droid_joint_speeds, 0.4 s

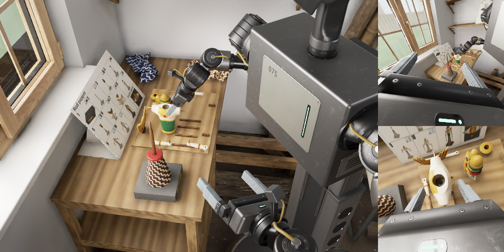R joints -42 21 51 124 -55 -50 -102, 214 -588 906, 44 -36 -82, -63 -77 1, 80. L joints 35 52 -14 139 -45 20 -116, 379 128 1304, 7 -100 -7, -92 -4 -39, 110. Torso joints 871. Base. Camera 641 552 1941, -29 -66 -69, -90 44 -5

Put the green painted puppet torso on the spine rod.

[0.07, -0.04, 0.00, -0.06, 0.01, -0.01, -0.10, 0.27, 0.00, 0.00, 0.00, 0.00, 0.00, 0.00, -0.01, 0.00, 0.002, 0.000, 0.000, 0.000]
